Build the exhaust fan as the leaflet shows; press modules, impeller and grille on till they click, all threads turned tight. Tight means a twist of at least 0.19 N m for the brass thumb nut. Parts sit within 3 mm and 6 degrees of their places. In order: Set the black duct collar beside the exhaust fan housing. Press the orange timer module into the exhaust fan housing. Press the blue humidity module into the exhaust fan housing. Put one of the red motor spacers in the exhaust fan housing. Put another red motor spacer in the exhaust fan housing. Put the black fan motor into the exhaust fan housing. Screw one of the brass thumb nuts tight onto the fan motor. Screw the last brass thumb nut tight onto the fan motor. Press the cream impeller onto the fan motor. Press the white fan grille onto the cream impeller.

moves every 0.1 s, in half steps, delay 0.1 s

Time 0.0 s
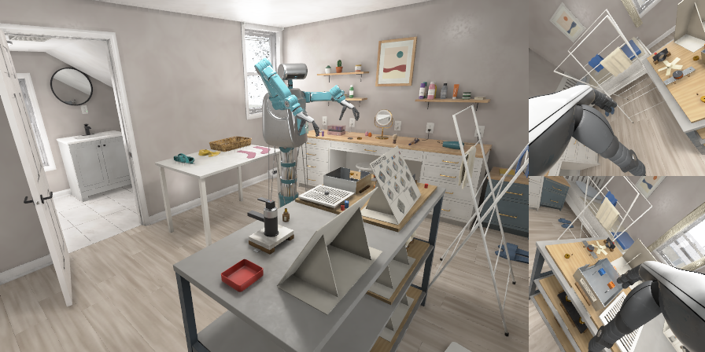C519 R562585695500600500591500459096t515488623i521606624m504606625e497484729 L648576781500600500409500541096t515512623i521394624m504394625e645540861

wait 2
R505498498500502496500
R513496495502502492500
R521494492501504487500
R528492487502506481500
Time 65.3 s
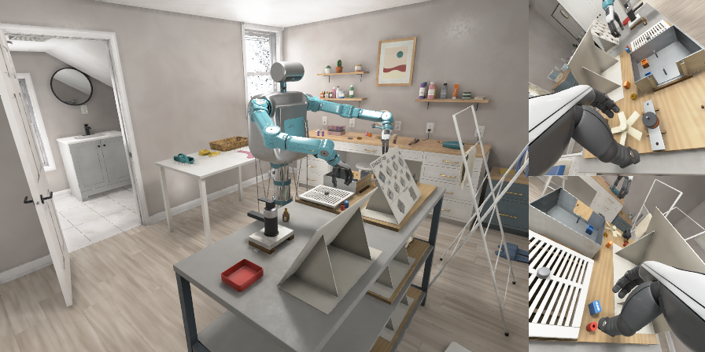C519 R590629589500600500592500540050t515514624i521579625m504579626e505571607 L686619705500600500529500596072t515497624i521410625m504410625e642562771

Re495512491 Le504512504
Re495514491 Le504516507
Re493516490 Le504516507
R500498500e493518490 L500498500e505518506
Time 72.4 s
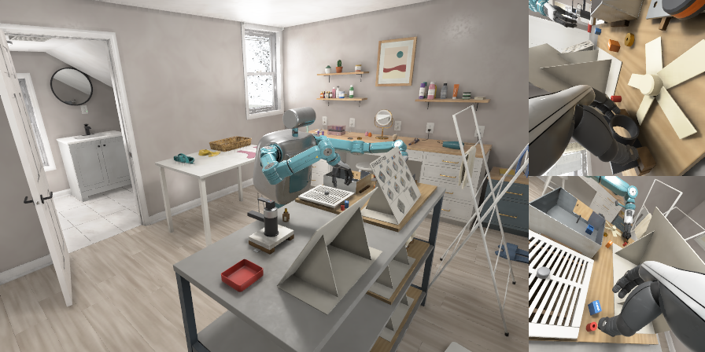C519 R590629589500600500592500540050t515514624i521579625m504579626e506612588 L709653662542582462567500575061t515491624i521416625m504415625e656622744

Lt500496500i500505500m500505500
Lt500496500i500505500m500505500
Lt500496500i500505500m500505500
Lt500496500i500505500m500505500
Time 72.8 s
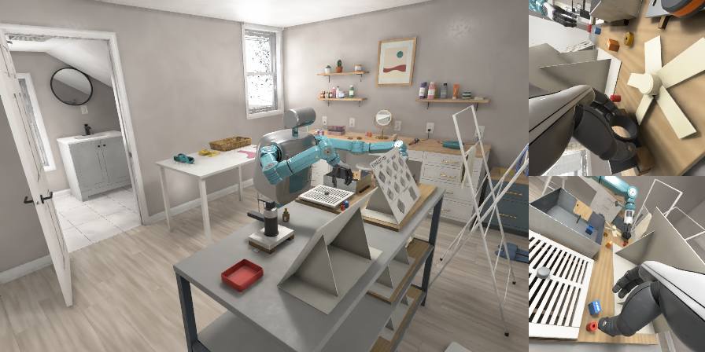C519 R590629589500600500592500540050t515514624i521579625m504579626e506612588 L709653662542582462567500575050t515486624i521422625m504421625e656622744

Lt500496500i500505500m500505500
Li500503500m500501500
Lt501485498i500508499m500503499
Lt502475495i500514497m500506498
Lt502473494i499516496m500508497
L500494500t502472493i499519495m500511497
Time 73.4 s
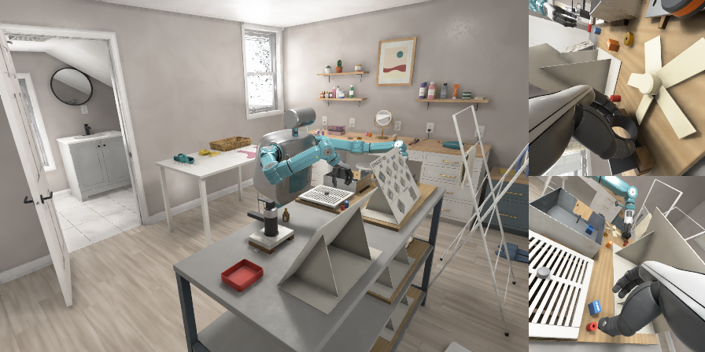C519 R590629589500600500592500540050t515514624i521579625m504579626e506612588 L709653662542582462567500575044t516483624i521425626m504424625e656622744

L500484500
L500470500i500518496
L499460499
L499458499
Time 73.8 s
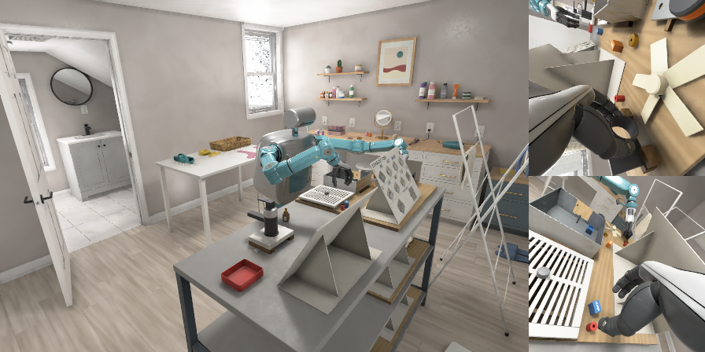C519 R590629589500600500592500540050t515514624i521579625m504579626e506612588 L709648662542582462567500575044t516483624i521425625m504425625e656620743

L500464500
L501478501
L500492500
L500498500
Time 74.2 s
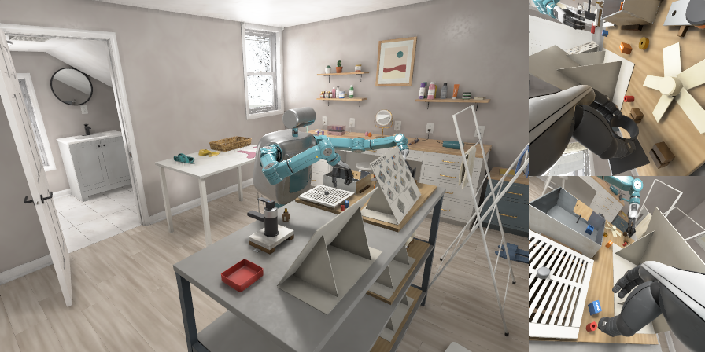C519 R590629589500600500592500540050t515514624i521579625m504579626e506612588 L709643662542582462567500575044t516483624i521425625m504425625e657617742

hold
hold
L493484504500504500500
L481468509501512499500
L454458521501532499500e503480521
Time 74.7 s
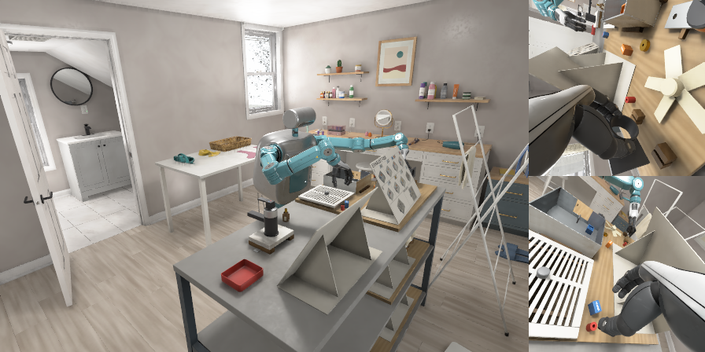C519 R590629589500600500592500540050t515514624i521579625m504579626e506612588 L707639663541582460569500572044t516483624i521425625m504425625e657616743

L426458535500552500500
L409464543501564501500
L400474545501570501500
L398484545501572501500
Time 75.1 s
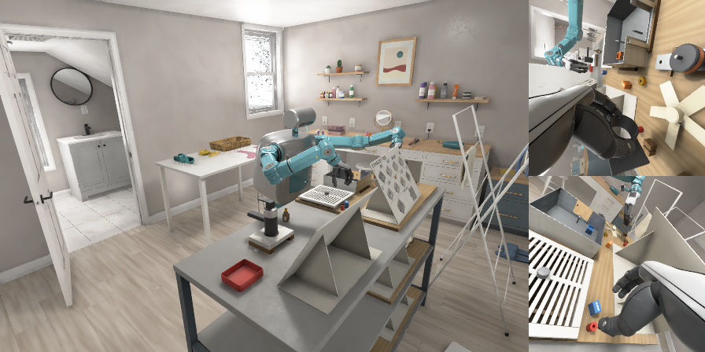C519 R590629589500600500592500540050t515514624i521579625m504579626e506612588 L689632670522582447593499537044t516483624i521425625m504425625e657614749

L399488547501572501500
L399492544503572500500e500502508
L399494541503572500500e500500506
L402496541503570500500e500492508
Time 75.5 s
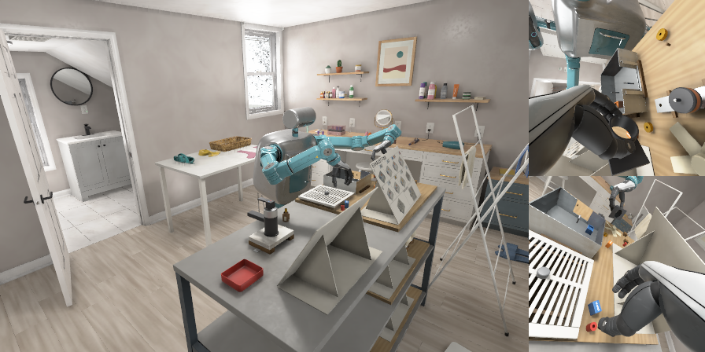C519 R590629589500600500592500540050t515514624i521579625m504579626e506612588 L667630680495583444599498487044t516483624i521425625m504425625e657615752

L405498541504568502500e501484510
L414500536503562503500e500488506
L424502529501554501500e501492499
L438504524501544501500e500492500
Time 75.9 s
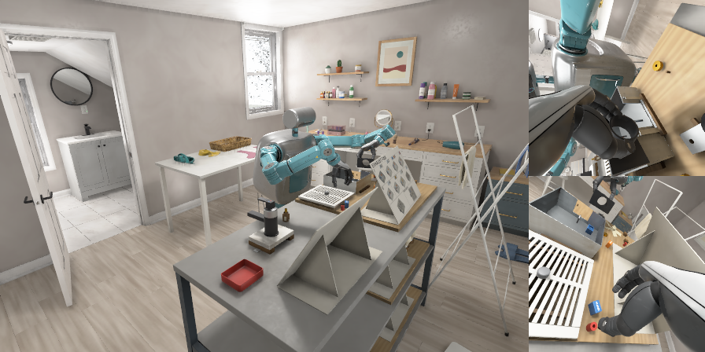C519 R590629589500600500592500540050t515514624i521579625m504579626e506612588 L648630688472584453584498446044t516483624i521425625m504425625e657613754

L451506521501534501500e501490501
L470510511501522501500e500494503
L486514505500512500500
hold
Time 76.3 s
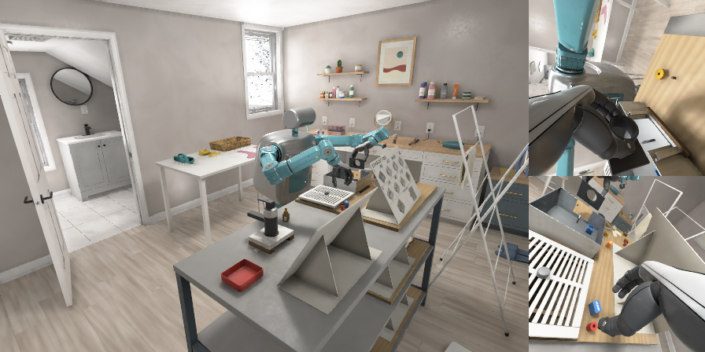C519 R590629589500600500592500540050t515514624i521579625m504579626e506612588 L641632691464584459573499432044t516483624i521425625m504425625e657612754

L497504500
hold
hold
hold
L501502501500498503500
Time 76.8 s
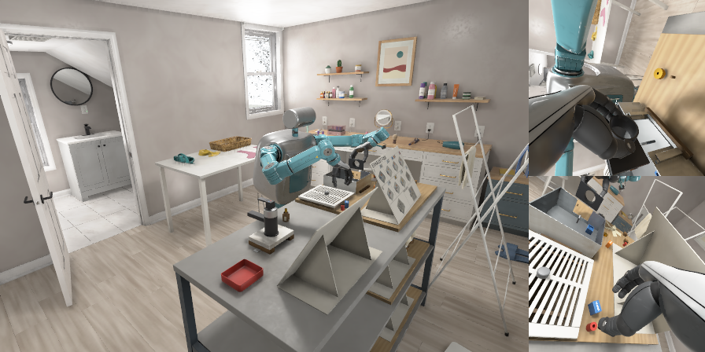C519 R590629589500600500592500540050t515514624i521579625m504579626e506612588 L640632691464584459573499432044t516483624i521425625m504425625e657612754

L501506501500496503500
L501508501
L500506503
L500508500
